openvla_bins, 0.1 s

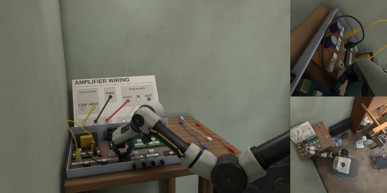R -83 220 934, 1 79 61, -100 3 -3, 1, tips 15 35 123, 16 59 124, 7 44 67, -10 40 60, -21 39 54. Base. Camera 440, -2 -97 -22

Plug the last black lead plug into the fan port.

128 123 127 128 128 128 0 128 129 128 128 127 128 128 128 127 128 129 127 128 129 127 128 128 128
